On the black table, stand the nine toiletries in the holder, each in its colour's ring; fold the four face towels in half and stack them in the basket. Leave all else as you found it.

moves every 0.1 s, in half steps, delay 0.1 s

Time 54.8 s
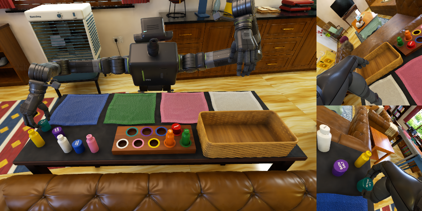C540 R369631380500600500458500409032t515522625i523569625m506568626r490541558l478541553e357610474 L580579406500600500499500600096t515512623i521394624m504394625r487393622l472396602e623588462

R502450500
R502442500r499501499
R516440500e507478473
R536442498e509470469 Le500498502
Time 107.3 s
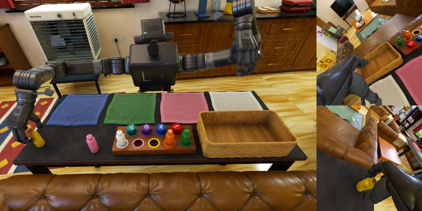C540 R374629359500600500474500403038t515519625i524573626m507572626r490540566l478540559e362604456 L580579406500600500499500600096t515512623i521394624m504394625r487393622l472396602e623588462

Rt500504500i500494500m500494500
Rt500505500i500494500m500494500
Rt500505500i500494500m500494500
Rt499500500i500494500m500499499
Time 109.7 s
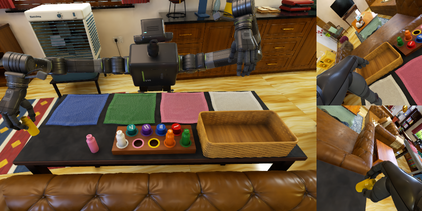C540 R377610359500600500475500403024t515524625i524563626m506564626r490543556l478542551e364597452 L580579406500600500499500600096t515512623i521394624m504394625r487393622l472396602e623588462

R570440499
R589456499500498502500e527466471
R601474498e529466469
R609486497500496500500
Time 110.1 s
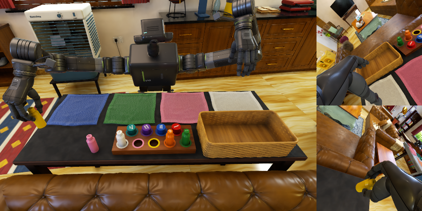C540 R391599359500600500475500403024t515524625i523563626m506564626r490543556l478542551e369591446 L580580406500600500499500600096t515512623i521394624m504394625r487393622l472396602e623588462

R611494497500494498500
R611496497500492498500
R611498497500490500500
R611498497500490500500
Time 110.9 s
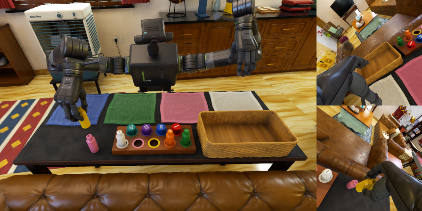C540 R435599357499600500487500401024t515524625i523563626m506564626r490543556l478542551e384583431 L580580406500600500499500600096t515512623i521394624m504394625r487393622l472396602e623588462

R609496497500488498500e560484460
R607498497500490500500e566484460
R609498497500490500500e572484461
R609498497498490500500t500516496m500491496e574484465
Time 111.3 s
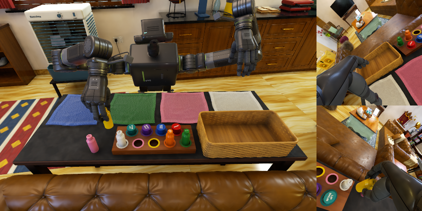C540 R458599355500600500495500400024t515524625i523563626m506564626r490543556l478542551e396578424 L580580406500600500499500600096t515512623i521394624m504394625r487393622l472396602e623588462

R607496497498492498500e578486468
R605498496498494498500e583486470
R601500496500496500500
R593506497
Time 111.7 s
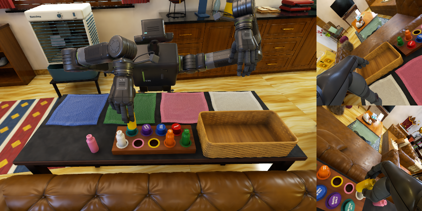C540 R479599354500600500500500400024t515524625i523563626m506564625r490543556l478542551e411575418 L580580406500600500499500600096t515512623i521394624m504394625r487393622l472396602e623588462

R582518500
R562536500
R538552500
R518558500
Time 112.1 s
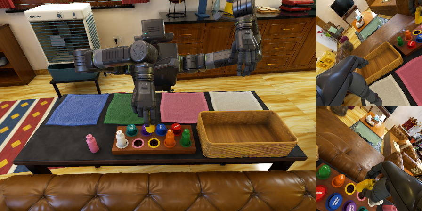C540 R495604354499600500500500400024t515524625i523563626m506564625r490543556l478542551e425575414 L580580406500600500499500600096t515512623i521394624m504394625r487393622l472396602e623588462

R504556502
R500548502
R498542502
R498534502t499515496
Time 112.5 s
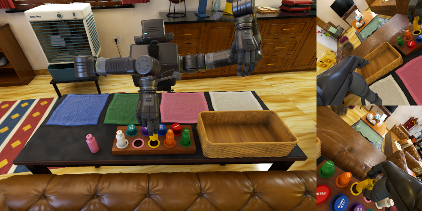C540 R496615354500600500500500400024t515524625i523563626m506564625r490543556l478542551e424579411 L580580406500600500499500600096t515512623i521394624m504394625r487393622l472396602e623588462

R498524502
R498514502
R498506502
hold
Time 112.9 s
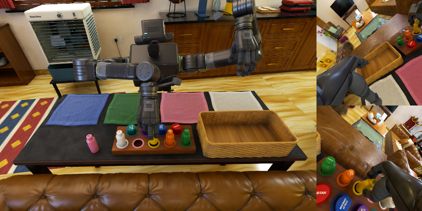C540 R496620353500600500500500400024t514524624i523562625m506564625r490543556l478542551e423582410 L580580406500600500499500600096t515512623i521394624m504394625r487393622l472396602e623588462

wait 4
R496496504
hold
hold
hold
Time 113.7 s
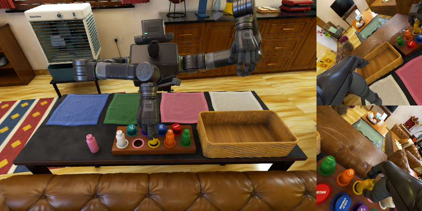C540 R496620354500600500500500400024t514524624i523562625m506564625r490543556l478542551e423582410 L580580406500600500499500600096t515512623i521394624m504394625r487393622l472396602e623588462

hold
R500500500
R500504498t501516496i499494498
R500508500
R500508502
R500508502
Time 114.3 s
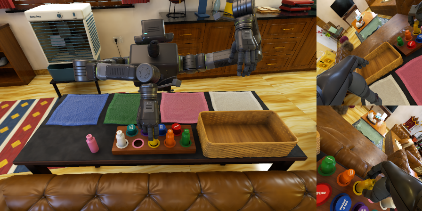C540 R496621353500600500500500400024t514524624i523562625m506564625r490543556l478542551e423583410 L580580406500600500499500600096t515512623i521394624m504394625r487393622l472396602e623588462

R498508502
R498508502
R498508502
R498508502
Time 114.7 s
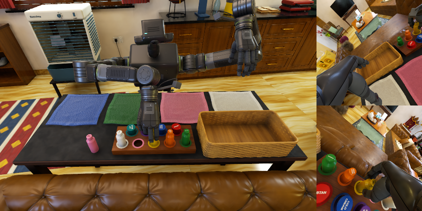C540 R496623353500600500500500400024t514524624i523562625m506564625r490543556l478542551e423584410 L580580406500600500499500600096t515512623i521394624m504394625r487393622l472396602e623588462

R498510502
R498508502
R498508502
R498506502
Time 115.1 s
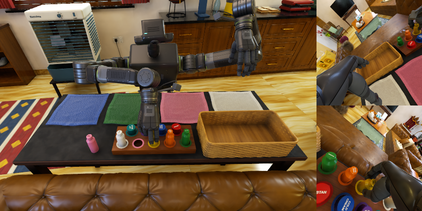C540 R496625353500600500500500400024t514524624i523562625m506564625r490543556l478542551e423585409 L580580406500600500499500600096t515512623i521394624m504394625r487393622l472396602e623588462

R498506502
R498498502t502516496m500491496
hold
hold
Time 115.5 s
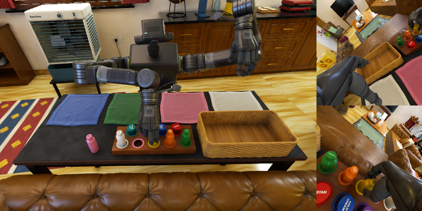C540 R496626353500600500500500400024t514524624i523562625m506564625r490543556l478542551e423585409 L580580406500600500499500600096t515512623i521394624m504394625r487393622l472396602e623588462

hold
hold
hold
Rt501515497m500491497
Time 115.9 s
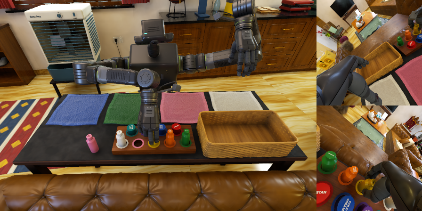C540 R496626353500600500500500400024t515524625i523562625m506564625r490543556l478542551e423585409 L580580406500600500499500600096t515512623i521394624m504394625r487393622l472396602e623588462

Rt501507499i500497500m500496499
Rt500499500i500501500m499500500
Rm500501500
Rt500499500i500502500m500502500
Rt500499500i500502500m500502500
Rt500497500i500503500m500503500
Rt500492500i500511500m500510500r500499504l500499501
Ri500512500m500511500l501498505
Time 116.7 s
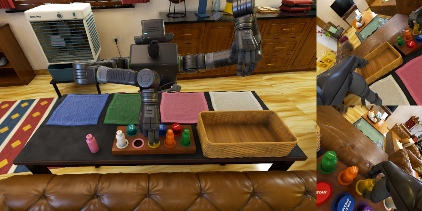C540 R496626353500600500500500400033t515520625i524567626m506568625r490542556l478542551e423585409 L580580406500600500499500600096t515512623i521394624m504394625r487393622l472396602e623588462

Rt500497500r501497504l500499504
Rr500499505l500499502
Rr500499505l500500502
Rr500501503
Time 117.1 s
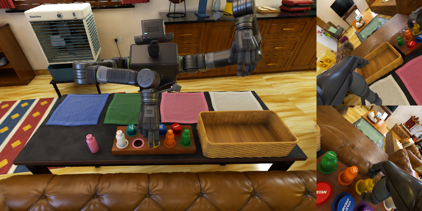C540 R496626353500600500500500400048t515515625i524578626m506578625r490540563l478540555e423585409 L580580406500600500499500600096t515512623i521394624m504394625r487393622l472396602e623588462

Rr500500502
Rl501500502
hold
Rm501500500
Rl500500501
R498496502
R498486502
R498474502l500499501
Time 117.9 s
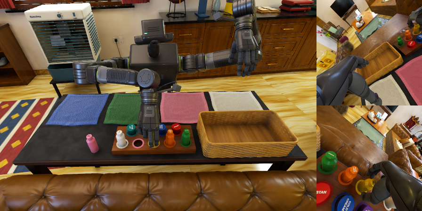C540 R496626353500600500500500400048t515515625i524578626m507578625r490540566l478540559e423585409 L580580406500600500499500600096t515512623i521394624m504394625r487393622l472396602e623588462

R500460502
R498452502
R494440501
R482436502
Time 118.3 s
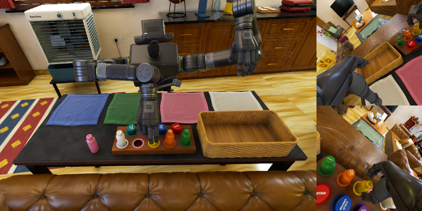C540 R496620353500600500500500400048t515515625i524578626m507578625r490540566l478539560e423582410 L580580406500600500499500600096t515512623i521394624m504394625r487393622l472396602e623588462

R456444502
R426460501
R401478500
R390490499
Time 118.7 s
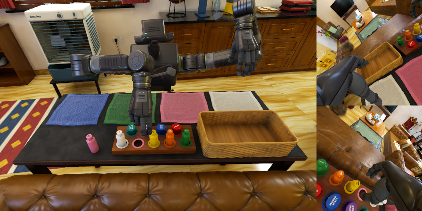C540 R489609353500600500500500400048t515515625i524578626m507578625r490540566l478539560e419578413 L580580406500600500499500600096t515512623i521394624m504394625r487393622l472396602e623588462

R386496499
R384498498
R383498500
R385498501
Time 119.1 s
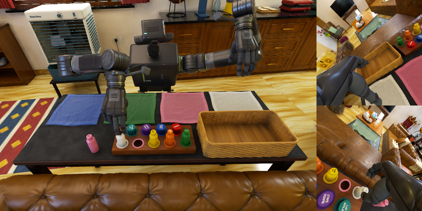C540 R466608352500600500500500400048t515515625i524578626m507578625r490540566l478539560e401582419 L580580406500600500499500600096t515512623i521394624m504394625r487393622l472396602e623588462

R385498501
R392504499e438522540
R405524501e444524539
R426544501
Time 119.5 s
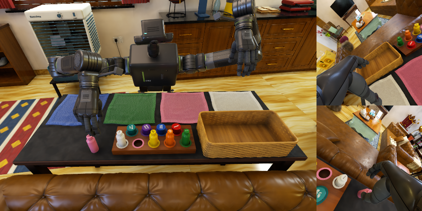C540 R444608352500600500500500400048t515515625i524578626m507578625r490540566l478539560e387586426 L580580406500600500499500600096t515512623i521394624m504394625r487393622l472396602e623588462

R460562500
R484566500
R500562502
R500550502
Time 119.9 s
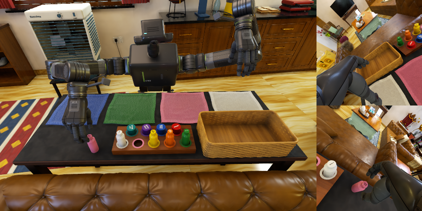C540 R434619352500600500501500400048t515515625i524578626m507578625r490540566l478539560e380592431 L580580406500600500499500600096t515512623i521394624m504394625r487393622l472396602e623588462

R500536502
R500526502
hold
hold
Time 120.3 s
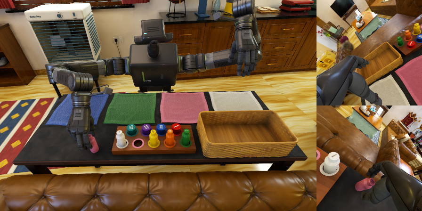C540 R434628352500600500500500400048t515515625i524578626m507578625r490540566l478539560e378596431 L580579406500600500499500600096t515512623i521394624m504394625r487393622l472396602e623588462

R500498502
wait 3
Rt500504500i500496500m500496500
Rt500506500i500495500m500495500
Ri500494500m500495500
Rt500505500i500494500m500495500
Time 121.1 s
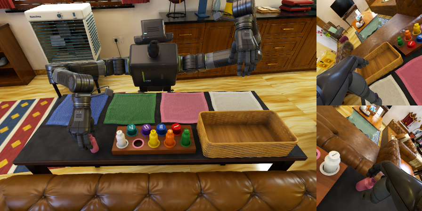C540 R434629352500600500500500400041t515518625i524574626m507575625r490540566l478539560e378596431 L580580406500600500499500600096t515512623i521394624m504394625r487393622l472396602e623588462

Rt500505500i500494500m500495500
Rt500505500i500494500m500495500
Rt500505500i500494500m500494500
Rt500501500i500499500m500494500
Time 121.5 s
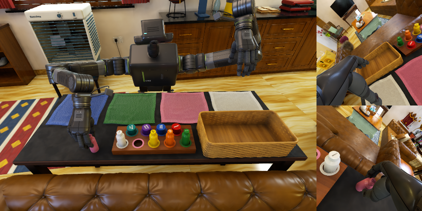C540 R434629352500600500500500400029t515524625i524567626m507568626r490540566l478539560e378596431 L580580406500600500499500600096t515512623i521394624m504394625r487393622l472396602e623588462

Rt500503499i500498499m500499499
Rt501510498i499496499m499498499r500500499l501501499
Rt501515496i499493498m499496497r500500497l501501497
Rt501513497m500495498
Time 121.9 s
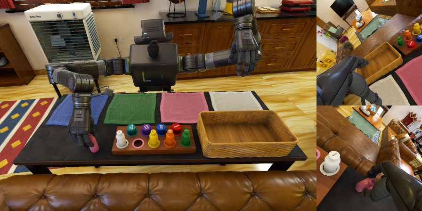C540 R434629352500600500500500400027t515525625i524566626m506566626r490540566l478539559e378596431 L580580406500600500499500600096t515512623i521394624m504394625r487393622l472396602e623588462

Rr500500497l501500497
Rr500500497
Rm500494498l500500498
Rt501512497i499493498r500500497l500500498
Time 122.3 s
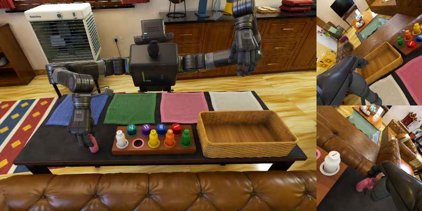C540 R434629352500600500500500400025t515526624i524566625m507566625r490540561l479540555e378596431 L580580406500600500499500600096t515512623i521394624m504394625r487393622l472396602e623588462

Rl500500498
Rt501513497r500501497l500501498
R500490502i499493498l500501498
R500480502t501514497
R500464502r500501499l500501499
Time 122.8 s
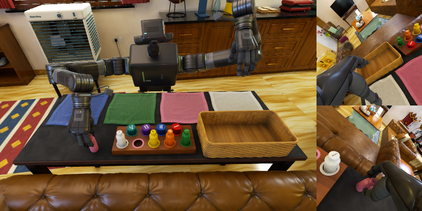C540 R434628352500600500500500400025t515526624i524565625m507566625r490541558l478541552e378596431 L580580406500600500499500600096t515512623i521394624m504394625r487393622l472396602e623588462

R500452502i499492498m499494498l500501499
R500436502t502515496r500501499
R500424502r499501499
R508410501m500493498r499501499
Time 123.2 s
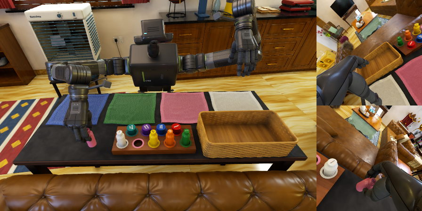C540 R434618352500600500500500400025t515526624i524565625m506566625r490542557l478542551e380593431 L580580406500600500499500600096t515512623i521394624m504394625r487393622l472396602e623588462

R524404502r500501499e537448488
R552416505e548448481
R578438506
R598466506
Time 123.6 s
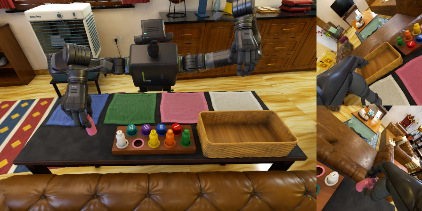C540 R441601352500600500500500400024t515526624i524565625m506566625r490543556l478542551e386584429 L580579406500600500499500600096t515512623i521394624m504394625r487393622l472396602e623588462

R606484505
R608494507
R608498507
R604510506
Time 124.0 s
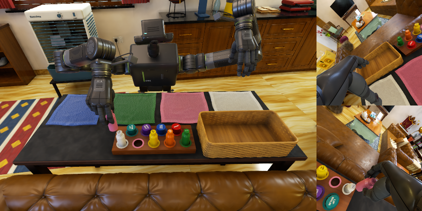C540 R462598353500600500500500400024t515526624i524565625m506566625r490543556l478542551e399578422 L580580406500600500499500600096t515512623i521394624m504394625r487393622l472396602e623588462

R596528506
R570550505
R536568504
R508570503e493526489
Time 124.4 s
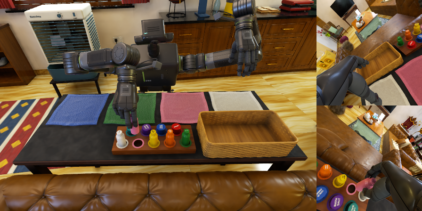C540 R480605354499600500500500400024t515526624i524565625m506566625r490543556l478542551e412578416 L581580406500600500499500600096t515512623i521394624m504394625r487393622l472396602e623588462

R498564504
R498548504
R500536502500498498500
R498520502
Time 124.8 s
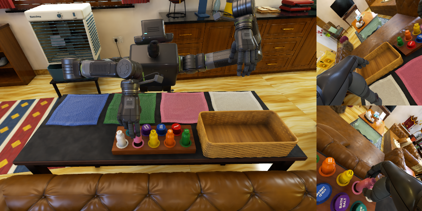C540 R480618354500600500500500400024t515526624i524565625m506566625r490543556l478542551e410582414 L580580406500600500499500600096t515512623i521394624m504394625r487393622l472396602e623588462

hold
R498498502
hold
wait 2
R498502502
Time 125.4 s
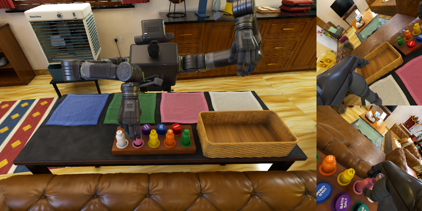C540 R480620354500600500501500400024t515526624i524565625m506566625r490543556l478542551e409584414 L580580406500600500499500600096t515512623i521394624m504394625r487393622l472396602e623588462

R496504502
R496508502
R496508502
R498508502
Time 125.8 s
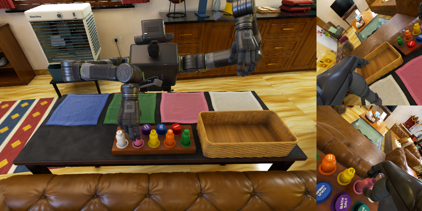C540 R480621354500600500501500400024t515526624i524565625m506566625r490543556l478542551e408585414 L580580406500600500499500600096t515512623i521394624m504394625r487393622l472396602e623588462

R498508502
R498508502
R498508502
R498508502
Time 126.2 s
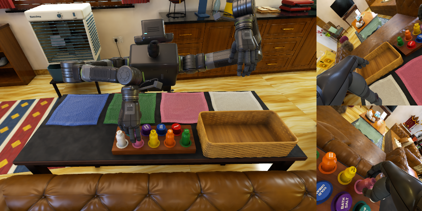C540 R480623354500600500501500400024t515526624i524565625m506566625r490543556l478542551e408586414 L580580406500600500499500600096t515512623i521394624m504394625r487393622l472396602e623588462

R498508502
R498508502
R498508502
R498508502t501515496i498491497
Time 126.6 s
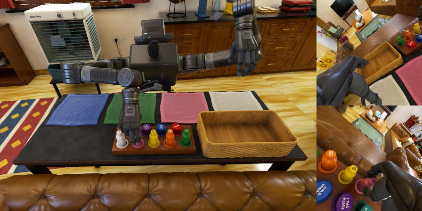C540 R480625354500600500501500400024t515526624i524565625m506566625r490543556l478542551e408586413 L580580406500600500499500600096t515512623i521394624m504394625r487393622l472396602e623588462

R498506502
R498498502
hold
hold
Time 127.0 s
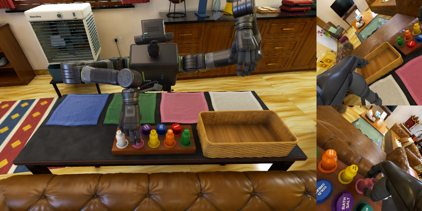C540 R480626354500600500501500400024t515526624i524565625m506566625r490543556l478542551e407587413 L580580406500600500499500600096t515512623i521394624m504394625r487393622l472396602e623588462

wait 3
Rt501515496i499492498
Rt501507499i499496499m500497499
Rt500499500i499500500m500501500
Ri500501500
Rt500499500i500502500m500502500
Rt500499500i500502500m500502500
Rt500497500i500503500m500503500
